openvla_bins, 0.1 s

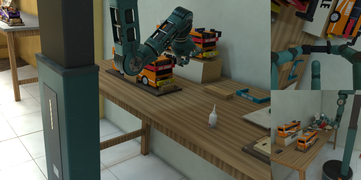R 247 -156 1264, 49 24 84, 56 -83 -9, 43, tips 0 -39 152, 36 21 152, -7 4 143. Base. Camera 481, 3 -93 -36

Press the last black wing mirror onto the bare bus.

122 125 127 136 142 151 47 128 128 128 128 128 128 128 128 128 128 128 128
